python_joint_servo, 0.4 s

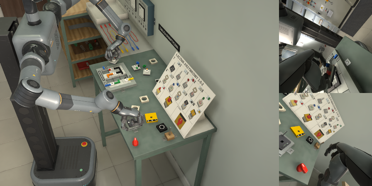R joints 42 101 -77 122 17 -34 66, 541 -402 143, 17 -31 -93, 97 22 10, 39, tips 17 8 116, 27 84 117, 6 44 75, -13 40 67. L joints 81 77 -124 91 -24 69 8, 419 242 82, 11 -42 -90, 89 44 -10, 10, tips 17 -28 107, 25 -63 109, 6 -44 67, -13 -41 60. Torso joints 768. Camera 538 -1415 1292, 2 74 -67, 100 -4 -1
right.servo_j([0.739, 1.768, -1.343, 2.123, 0.298, -0.586, 1.152])
right.gripper.move(0.039)
right.move_thumb(0.017, 0.008, 0.116)
right.move_index(0.027, 0.084, 0.117)
right.move_middle(0.006, 0.044, 0.075)
right.move_ring(-0.013, 0.040, 0.067)
left.servo_j([1.417, 1.335, -2.164, 1.586, -0.428, 1.205, 0.131])
left.gripper.move(0.010)
left.move_thumb(0.017, -0.028, 0.107)
left.move_index(0.025, -0.063, 0.109)
left.move_middle(0.006, -0.044, 0.067)
left.move_ring(-0.013, -0.041, 0.060)
torso.move(0.768)

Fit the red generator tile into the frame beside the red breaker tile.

right.move_middle(0.006, 0.044, 0.074)
right.move_ring(-0.013, 0.040, 0.066)
left.servo_j([1.448, 1.240, -2.163, 1.588, -0.572, 1.303, 0.049])
left.gripper.move(0.006)
left.move_thumb(0.018, -0.030, 0.106)
left.move_index(0.025, -0.060, 0.107)
left.move_ring(-0.014, -0.041, 0.060)
